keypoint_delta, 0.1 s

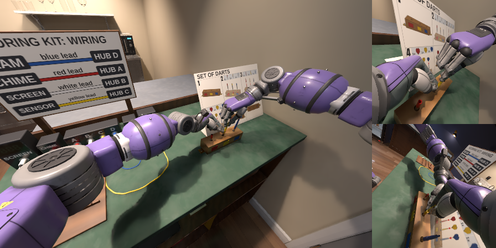R 173 320 408, -19 98 0, -97 -18 -18, 0, tips 13 38 124, 17 54 125, 7 45 70, -10 41 62. L 158 354 413, 81 59 -8, -10 0 -99, 0, tips 13 -42 123, 17 -49 125, 6 -44 68, -10 -41 60. Base. Head -24 38. Camera 430, 0 62 79, 100 0 0

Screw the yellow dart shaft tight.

R501500500504501500495500498t503495500i499505500m500500499r500500500 L504501499t502496499i501503500m500500500r500500500 B500500500 E501500
